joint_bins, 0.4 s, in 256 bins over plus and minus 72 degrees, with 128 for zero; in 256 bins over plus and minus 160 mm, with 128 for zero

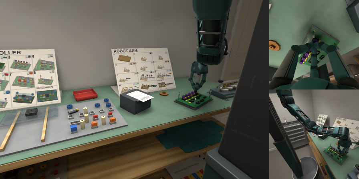R joints 59 41 54 38 -83 106, 411 -426 63, 0 0 -100, -97 -23 0, 0, tips 0 -8 153, 7 4 153, -6 4 153. Torso joints 755. Base. Camera -167 290 365, 83 -43 -36, -45 -89 3

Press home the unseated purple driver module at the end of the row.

128 131 118 128 134 124 0 128 128 128 128 128 128 128 128 128 128 128 128 128
